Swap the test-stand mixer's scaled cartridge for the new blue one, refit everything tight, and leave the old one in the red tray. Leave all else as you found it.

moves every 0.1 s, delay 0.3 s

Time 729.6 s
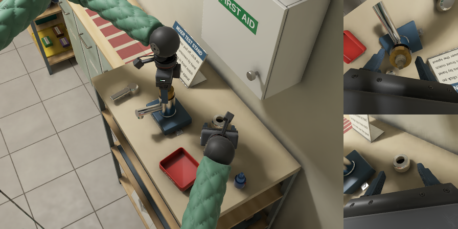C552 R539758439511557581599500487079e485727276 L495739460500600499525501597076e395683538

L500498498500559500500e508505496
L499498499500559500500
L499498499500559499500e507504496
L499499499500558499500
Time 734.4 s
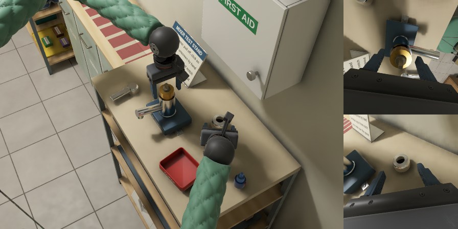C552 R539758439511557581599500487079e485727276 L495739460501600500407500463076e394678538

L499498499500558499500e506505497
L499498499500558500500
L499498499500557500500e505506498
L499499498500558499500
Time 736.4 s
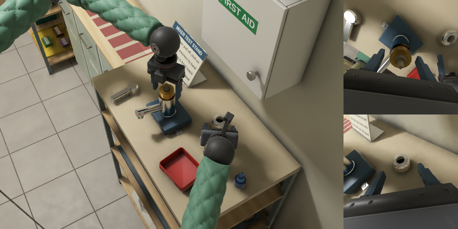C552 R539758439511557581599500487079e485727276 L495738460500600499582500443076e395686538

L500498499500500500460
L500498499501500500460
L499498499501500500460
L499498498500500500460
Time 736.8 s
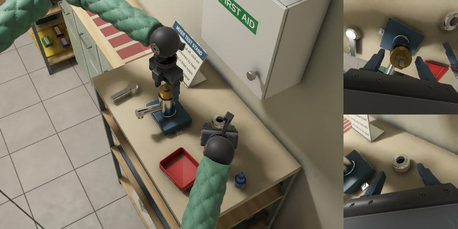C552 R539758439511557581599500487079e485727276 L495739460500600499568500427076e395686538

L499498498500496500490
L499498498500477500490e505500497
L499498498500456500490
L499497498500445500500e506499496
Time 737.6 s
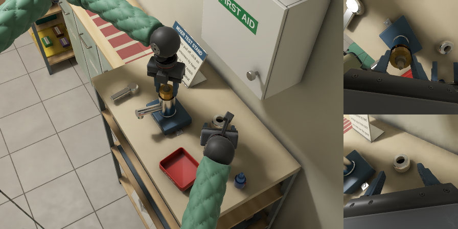C552 R538758439511557581599500487079e485727276 L495739460500600500598500480048e395685538

L500497498500442500500
L500497498499442500500e506498496
L500497498499443500500
L500497498499442500500e506498496
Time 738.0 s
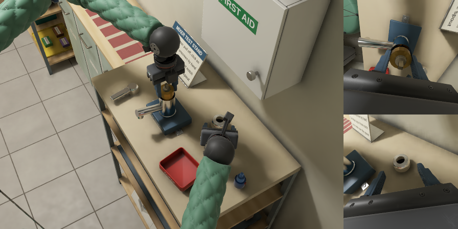C552 R538758439511557581599500487079e485727276 L495739460500600500581500558048e395684538

L500497498499443500500
L500497498499442500500e506499496
L500497499499443500500
L500497499499442500500e506499496
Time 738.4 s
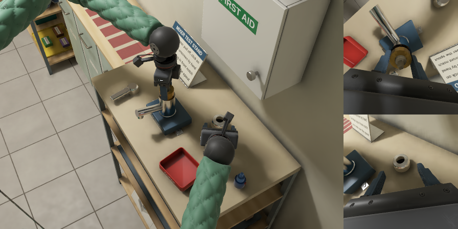C552 R538758439511557581599500487079e485727276 L495739460500600500513500599048e395682538

L500497499499443500500
L500497499499443500500e506498496
L500497499499442500500
L500498499500443499500e506498496
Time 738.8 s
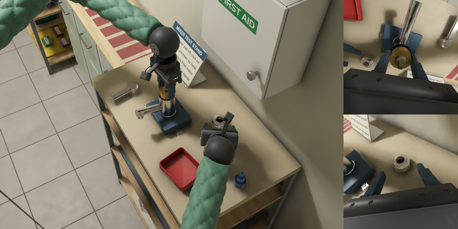C552 R539758439511557581599500487079e485727276 L495739460500600500436500577048e395681538

L500498499500442499500
L500497499500443500500e506498496
L500497500500446500500
L499495500500465500500
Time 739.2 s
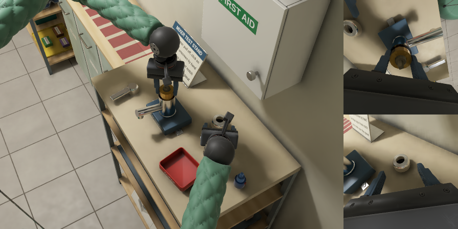C552 R539758439511557581599500487079e485727276 L495738460500600500400500506048e395679538

L499493499
hold
L499496499
hold
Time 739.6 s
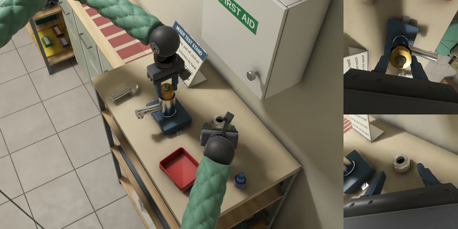C552 R539758439511557581599500487079e485727276 L495738460500600500415500447048e395678538

hold
L499488499e505495496
R497497499 L499477499
R487489501500501500500 L499469498
R475479504500502500468 L497469500
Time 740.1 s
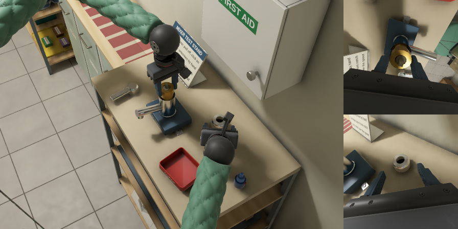C552 R539758439511557581599500487079e485727276 L495737460500600500415500447048e394678537

R463471507500503500500 L490471509
R457467508500503500500 L481474519
R454465509500503500500e504482503 L472479528500501500500e473499514
R453463509500503500500 L466483533500502500500e465500517
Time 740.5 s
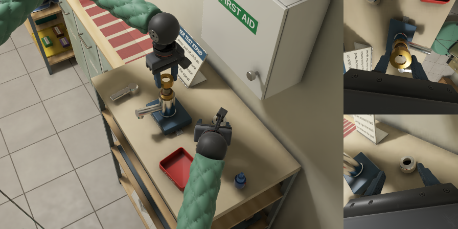C552 R532753440512557581599500485079e485725275 L494725460500600500415500447048e394673537

R454465509500503500500 L464490535
R454465509500503500500 L464497536500501500500
R455467509500503501500 L466506535500502500500
R458470511500502501500 L467511533
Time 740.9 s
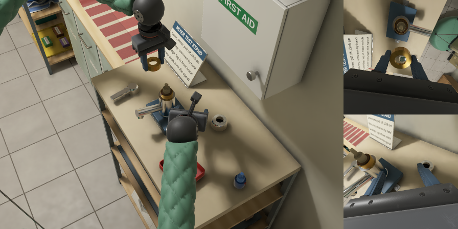C552 R513739444516557580598500480079e486716274 L482718473501600499415500448048e380672543

R470485520500502500500e505496526 L472511527501501501500
R486502528e505504534 L480508519
R499512527e504508531 L490504509
R504515522 L496501502
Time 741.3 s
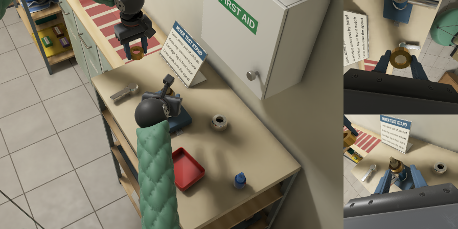C552 R495726448519557580597500476047e488711278 L468721487501600499414501450048e361678551

R505512518
R503509514
R500505508
hold
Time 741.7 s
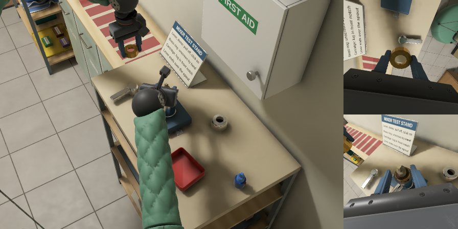C552 R495732460520558579597500476047e489713289 L465723491500600500413500450048e355681553

hold
hold
hold
hold
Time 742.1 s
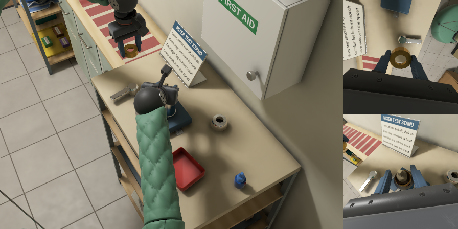C552 R495734463520557579597500476047e489715294 L464723491500600500413500450048e354681553

R499498499500500500460
R499498499500500500460
R499498499500500500460
R499498499500500500470
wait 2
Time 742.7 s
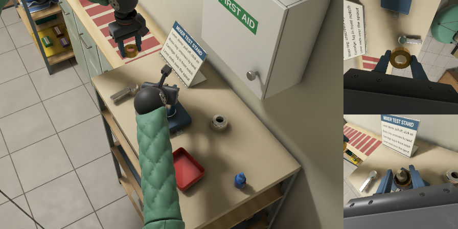C552 R496734463520557579597500476030e489715294 L464723491500600500413500450048e355681553

R499494498
R499487498
R499478498
R498470498
R499469493e501485499
R501471484501501500500e500486491
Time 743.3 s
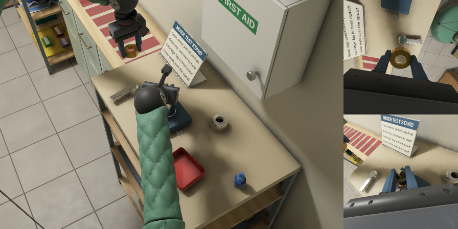C552 R496733463520558579597501476023e489714294 L465723491500600500413500450048e355681553

R505479470501503500500e498493478
R509499458500504500500e496503467
R511514453500504500500e493512460 Le505502499
R511523454500504500500e491516462
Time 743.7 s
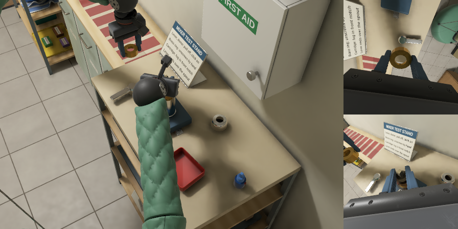C552 R496722460520557579597500475023e490707291 L464723491500600500413500450048e354679553

R509524456500504500500
R508528456500504500500
R509528455500504500500
R509526456500504500500e485516462
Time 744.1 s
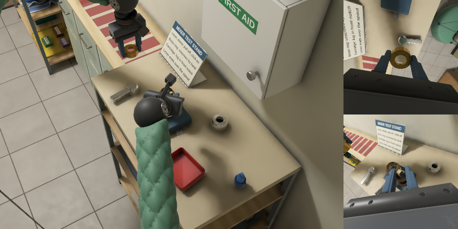C552 R501725443525557578595500469023e487710274 L465723491500600500413500450048e355680553

R509526455500505500500e484512463
R509526456500505500500
R507523462499504500500
R506518470
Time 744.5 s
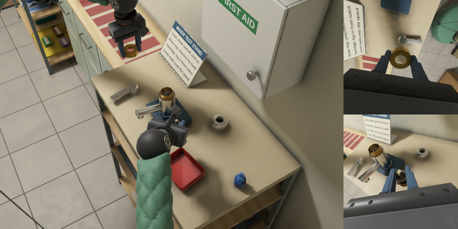C552 R505737425529557577593500464023e481717257 L464723491500600500413500450048e354680553

R504511480500502500500
hold
R499500498
hold
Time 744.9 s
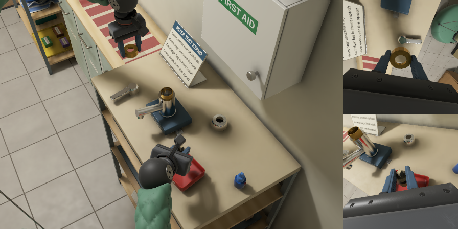C552 R509747409534557575591500459023e475722243 L464723491500600500413500450048e354680553

hold
R499507498e501502503
R499516498
R499519499500500501500
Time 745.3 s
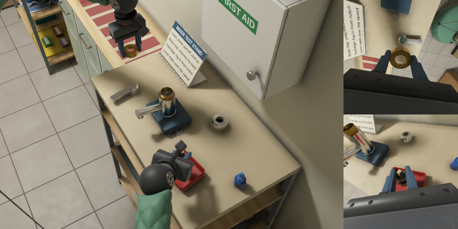C552 R509749407535557574591500458023e473723241 L464723491500600500413500450048e354680553

R500516499
R500514499
R499512499
R499506499
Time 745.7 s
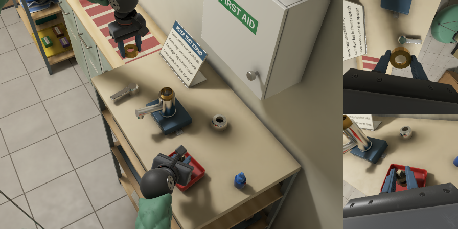C552 R509755407534558574591501458023e473725241 L464723491500600500413500450048e354680553

R499501499500500500524
hold
hold
hold
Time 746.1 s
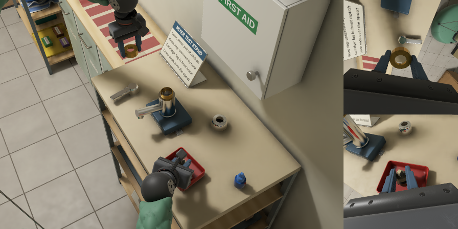C552 R509759407534558574591501458023e472728241 L464723491500600500413500450048e354680553

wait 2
R495492490
R491485482e495489486
R489480476
R492480474
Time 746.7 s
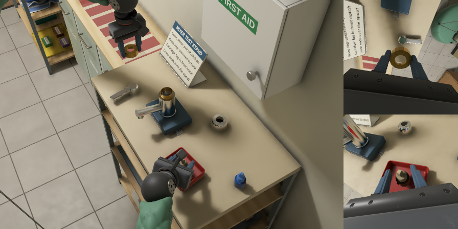C552 R509759407534558574591501458047e472728241 L464723491500600500413500450048e354680553

R508484474
R526488475
R539493478e498484493
R545496481499500500500e502485499 L500499499
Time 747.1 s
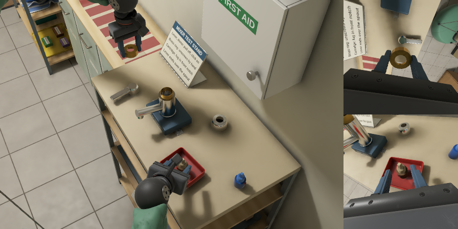C552 R506753399534558574591501458047e469723233 L464723491500600500413500450048e354680553

R546497483e504488503
R546498483
R545497483499500500500
R543497483
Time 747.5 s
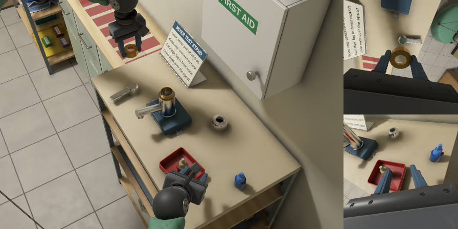C552 R520750390534558574591501458047e467717228 L465723491500600500413500450048e354680553

R536497486
R526499489
R514498494
hold
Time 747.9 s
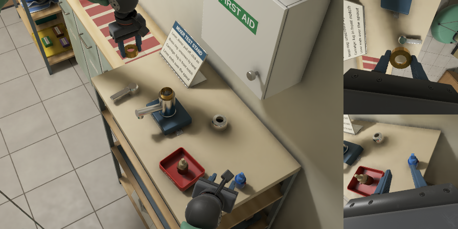C552 R540749384534559573591500458047e468714229 L465723491500600500413500450048e354680553

hold
hold
hold
hold
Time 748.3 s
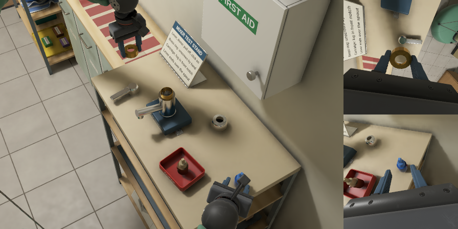C552 R547749381534559573591500458047e468714230 L465723491500600500413500450048e354680553

hold
R499499499
hold
R499499499
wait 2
R503505507
R507511515500501499500e512505520
R508516521
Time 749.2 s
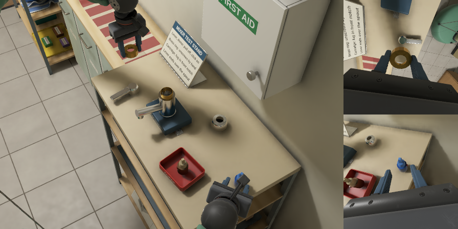C552 R547749381534559573591500458047e468714230 L465723491500600500413500450048e354680553

R509515519
R507514517
R507510513500500500500
R505508512
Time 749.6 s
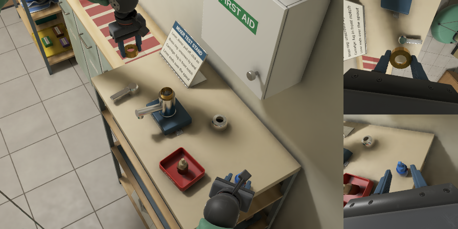C552 R550755388535559573590500457047e471715235 L465723491500600500413500450048e354680553

R504507509
R502504506
hold
hold
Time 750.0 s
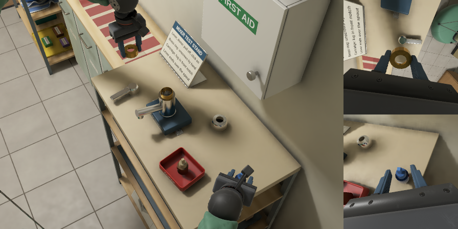C552 R553760394534559573590500457047e474718241 L465723491500600500413500450048e354680553

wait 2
R499499499500500500460
R499499499500500500460
R499499499500500500460
R499498499500500500464
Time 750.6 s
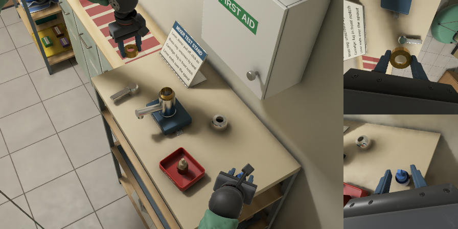C552 R553760395535559573590500457047e475719243 L464723491500600500413500450048e354680553

hold
hold
R499498499500501500500
R499497499500505500500
R500496498500510500500
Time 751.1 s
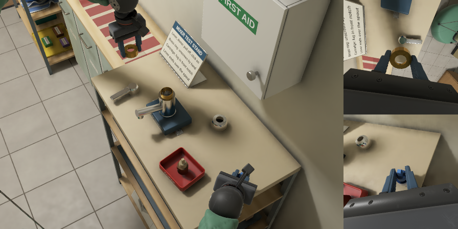C552 R554761395534560573590500457022e475719243 L465723491500600500413500450048e354680553

R500496498500515500500
R500497498500518500500
R500498498500520499500
R501497498501520499500
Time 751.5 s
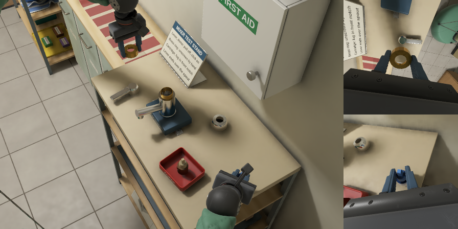C552 R554760395539560570587500451022e475719243 L465723491500600500413500450048e354680553

R501498498501520500500e504516516
R501498498500520500500
R500498497500520500500
R499498497500520500500
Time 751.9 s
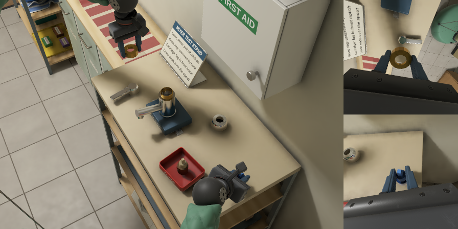C552 R554760395557559557571500430022e475725246 L464723491500600500413500450048e354680553

R500499497500520500500
R500500498500519499500e508509526
R500501497500516499500
R499501497500512500500
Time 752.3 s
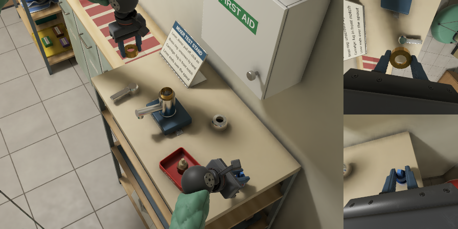C552 R555759394570560539549500413022e476730252 L465723491500600500413500450048e354680553

hold
R499499499500502500524
hold
hold
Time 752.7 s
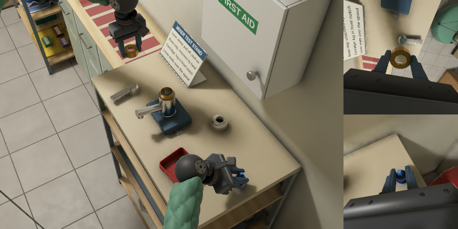C552 R555760393578559522527500404022e478733259 L465723491500600500413500450048e354680553

hold
R499499499500499500500
R499498500500495500500
R499498500500490500500
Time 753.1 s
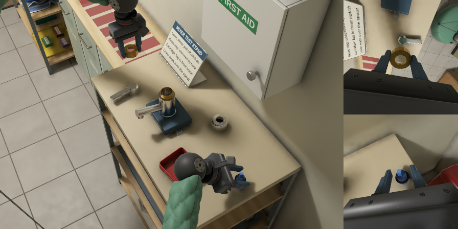C552 R555761393578559520525500403046e479733260 L465723491500600500413500450048e354680553

R499498500500485500500
R499498499500482500500
R499498500500480500500e496490484
R499498501500480500500
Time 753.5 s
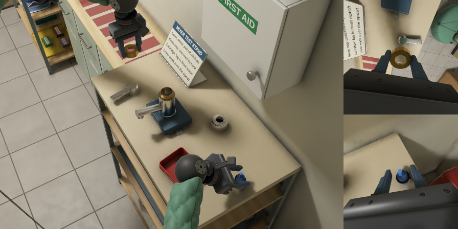C552 R555761394576559526532500405046e478733258 L465723491500600500413500450048e354680553

R498498501501481500500
R497499501501481500500
R497499501500480500500
R498499500500480500500e502480495
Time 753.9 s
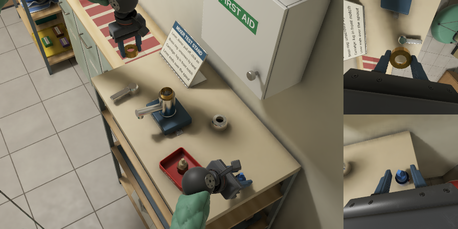C552 R555760394567560545556499417046e476729250 L465723491500600500413500450048e354680553

R498499499500480500500
R497497500500481500500
R498498500500484500500
R498498500501488500500
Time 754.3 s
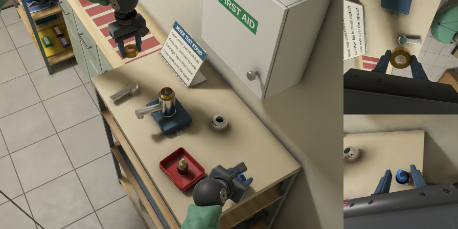C552 R554761395552560561577499436046e475723245 L465723491500600500413500450048e354680553

R498498499501493500500
hold
hold
hold
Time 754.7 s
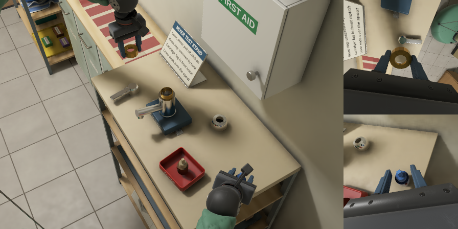C552 R554760395537559572589499455046e475717243 L465723491500600500413500450048e354680553

R499499499500500500460
R499499499500500500460
R499499499500500500460
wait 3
R499498499500500500473
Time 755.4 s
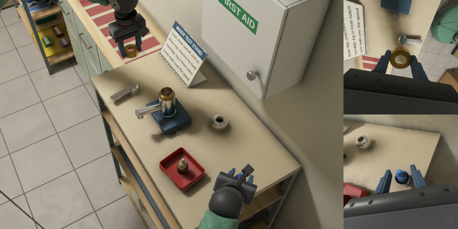C552 R553760395535559573591500457046e475717243 L465723491500600500413500450048e354680553

hold
R498491500500501500500
R497479502
R491469510500504500500
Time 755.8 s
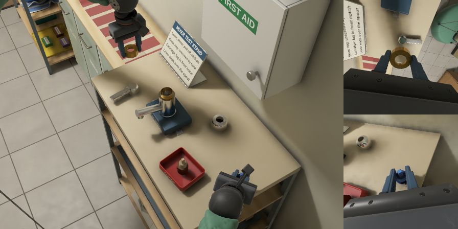C552 R553760395534559573591500458023e475717243 L465723491500600500413500450048e354680553

R481467521500509500500
R474469531500514500500e512493523
R470471536500515500500
R470472536500515500500
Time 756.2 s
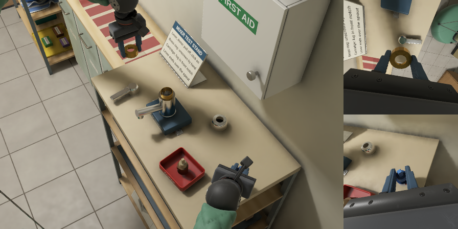C552 R551752398537559571589500454023e476714244 L465723491500600500413500450048e354680553

R470473535500516500500
R471473535500516500500e516499544
R470473535500515500500e516494548
R470473534500515500500e515493552
